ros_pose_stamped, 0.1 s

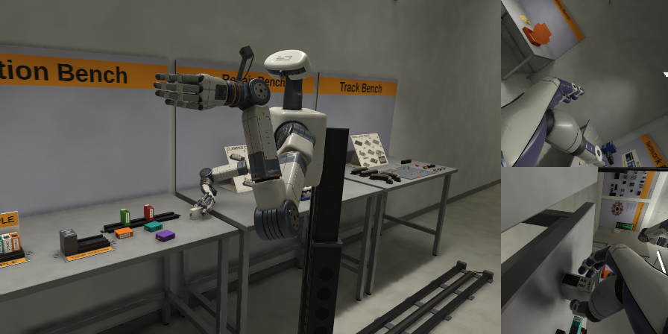R 411 -355 35, 56 57 -61, -71 70 0, 42, tips 15 18 125, 24 75 126, 6 75 125, -10 40 66, -21 39 60. L 431 528 655, 100 -5 7, -5 -100 1, 96, tips 15 12 123, 21 -106 124, 4 -106 125, -13 -107 122, -28 -104 102. Camera 302 1376 654, -7 -97 -22, -100 7 4
right_pose: {position: {x: 0.4114, y: -0.3549, z: 0.0353}, orientation: {x: -0.345, y: 0.827, z: 0.171, w: 0.410}}
right_gripper: {position: 0.0419}
right_thumb: {thumb_x: 0.0147, thumb_y: 0.0184, thumb_z: 0.1247}
right_index: {index_x: 0.0239, index_y: 0.0754, index_z: 0.1255}
right_middle: {middle_x: 0.0061, middle_y: 0.0751, middle_z: 0.1252}
right_ring: {ring_x: -0.0097, ring_y: 0.0401, ring_z: 0.0661}
right_little: {little_x: -0.0214, little_y: 0.0392, little_z: 0.0598}
left_pose: {position: {x: 0.4315, y: 0.5275, z: 0.6549}, orientation: {x: 0.680, y: -0.013, z: 0.733, w: 0.020}}
left_gripper: {position: 0.0960}
left_thumb: {thumb_x: 0.0150, thumb_y: 0.0120, thumb_z: 0.1231}
left_index: {index_x: 0.0211, index_y: -0.1056, index_z: 0.1242}
left_middle: {middle_x: 0.0040, middle_y: -0.1062, middle_z: 0.1253}
left_ring: {ring_x: -0.0126, ring_y: -0.1069, ring_z: 0.1215}
left_little: {little_x: -0.0281, little_y: -0.1044, little_z: 0.1022}

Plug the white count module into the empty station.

right_pose: {position: {x: 0.4135, y: -0.3528, z: 0.0313}, orientation: {x: -0.345, y: 0.827, z: 0.170, w: 0.410}}
right_gripper: {position: 0.0307}
right_thumb: {thumb_x: 0.0147, thumb_y: 0.0254, thumb_z: 0.1247}
right_index: {index_x: 0.0239, index_y: 0.0704, index_z: 0.1255}
right_middle: {middle_x: 0.0061, middle_y: 0.0701, middle_z: 0.1252}
right_ring: {ring_x: -0.0097, ring_y: 0.0402, ring_z: 0.0654}
right_little: {little_x: -0.0210, little_y: 0.0393, little_z: 0.0600}
left_pose: {position: {x: 0.4313, y: 0.5274, z: 0.6550}, orientation: {x: 0.680, y: -0.013, z: 0.733, w: 0.021}}
